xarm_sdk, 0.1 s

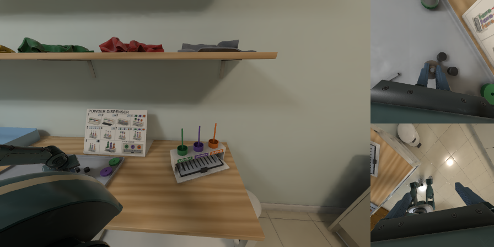R 404 -255 497, 0 0 -100, 0 -100 0, 110. L 146 791 47, 12 49 -86, 98 -21 1, 17. Base. Head 34 27. Camera 105 52 552, 74 50 -45, 56 -83 0
right.set_servo_cartesian([403.8, -255.1, 496.9, -180.0, 0.0, 0.0])
right.set_gripper_position(850)
left.set_servo_cartesian([145.5, 791.0, 47.1, 179.1, -30.3, 78.3])
left.set_gripper_position(132)
base.move(0.0, 0.0, 0.0)
head.move(34.2, 26.7)

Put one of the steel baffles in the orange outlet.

right.set_servo_cartesian([404.1, -255.0, 497.0, -180.0, 0.0, 0.0])
left.set_servo_cartesian([145.2, 790.8, 59.8, 179.2, -30.2, 78.2])
left.set_gripper_position(69)
base.move(-0.1, 0.2, 0.0)
